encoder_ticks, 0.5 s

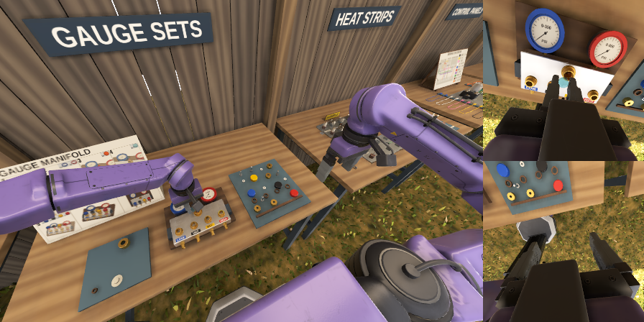R joints 84 107 123 130 -17 -140 80, 303 -417 273, 0 0 -100, 0 -100 0, 94. L joints 113 15 59 98 90 77 -125, 462 17 98, -1 1 -100, 10 -100 -1, 19. Torso joints 785. Base. Camera 124 -33 644, 64 -28 -72, -40 -92 0
3000,3271,3444,3527,1855,458,2958,94,3337,2219,2719,3159,3071,2920,630,19,785,0,0,2048

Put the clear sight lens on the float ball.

3001,3271,3443,3526,1854,459,2957,94,3309,2194,2717,3132,3062,2901,644,15,785,0,0,2048
